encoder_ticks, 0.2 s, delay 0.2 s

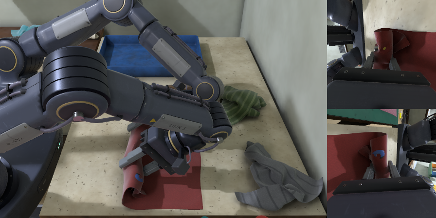R joints -7 59 7 72 -8 104 -66, 403 -104 40, -79 -1 -61, -61 -1 79, 39. L joints -10 66 14 65 -7 105 -57, 409 33 33, -79 0 -61, 61 0 -79, 39. Torso joints 399. Base. Camera 483 -653 611, -1 81 -59, 100 1 0
1971,2716,2124,2868,1960,3236,1301,39,1937,2796,2203,2786,1972,3246,1402,39,399,0,0,2048

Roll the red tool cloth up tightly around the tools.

1963,2662,2125,2939,1941,3148,1312,33,1926,2736,2202,2868,1945,3149,1410,33,399,0,0,2048
